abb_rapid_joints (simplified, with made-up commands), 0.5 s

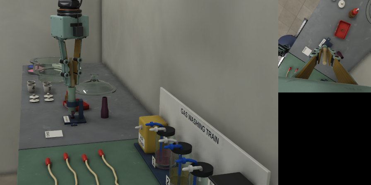R joints 41 41 113 0 26 110, 560 -466 171, 0 0 -100, 49 -87 0, 23. Torso joints 226. Camera -845 -320 526, 92 -27 -28, -28 -96 2
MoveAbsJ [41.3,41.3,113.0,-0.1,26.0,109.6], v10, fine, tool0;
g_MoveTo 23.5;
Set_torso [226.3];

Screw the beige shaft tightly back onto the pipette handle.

MoveAbsJ [41.3,41.3,113.0,0.3,25.8,113.7], v10, fine, tool0;
g_MoveTo 38.9;
